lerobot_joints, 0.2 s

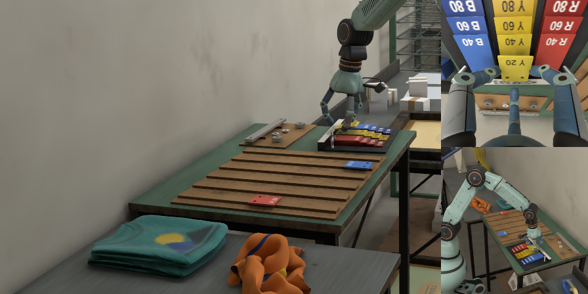R joints 30 14 104 16 45 -104, 437 -218 51, 17 2 -98, 42 90 9, 50, tips 0 -34 147, 31 19 147, -25 14 145. Torso joints 130. Base. Camera -177 1688 559, 45 -85 -27, -89 -45 -7
{"j1.pos": 29.6, "j2.pos": 13.7, "j3.pos": 103.9, "j4.pos": 16.4, "j5.pos": 44.8, "j6.pos": -104.4, "grip.pos": 35, "thumb_x.pos": 0.0, "thumb_y.pos": -34.4, "thumb_z.pos": 146.7, "index_x.pos": 30.8, "index_y.pos": 19.2, "index_z.pos": 146.7, "middle_x.pos": -24.8, "middle_y.pos": 14.2, "middle_z.pos": 145.1, "t1.pos": 129.9, "forward.pos": 0.0, "left.pos": 0.0, "turn_left.pos": 0.0}

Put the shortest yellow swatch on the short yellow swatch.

{"j1.pos": 29.6, "j2.pos": 13.9, "j3.pos": 104.4, "j4.pos": 16.7, "j5.pos": 44.3, "j6.pos": -105.3, "grip.pos": 25, "thumb_x.pos": 0.0, "thumb_y.pos": -29.4, "thumb_z.pos": 145.7, "index_x.pos": 26.0, "index_y.pos": 12.7, "index_z.pos": 145.4, "middle_x.pos": -25.4, "middle_y.pos": 14.0, "middle_z.pos": 145.1, "t1.pos": 130.0, "forward.pos": -0.1, "left.pos": -0.2, "turn_left.pos": 0.0}
